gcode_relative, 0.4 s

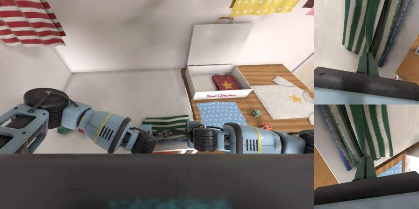R 388 -153 155, 50 3 -86, 86 5 51, 3. L 369 49 155, 51 3 -86, -86 -5 -51, 3. Base. Head 0 55. Camera 144 0 736, 57 0 -82, 0 -100 0

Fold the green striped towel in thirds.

T1 G91 G1 X-5.3 Y0.0 Z5.6 A-0.5 B4.0 C0.0 S23.6
T2 G91 G1 X-5.3 Y-0.9 Z5.2 A0.0 B4.0 C0.0 S23.7
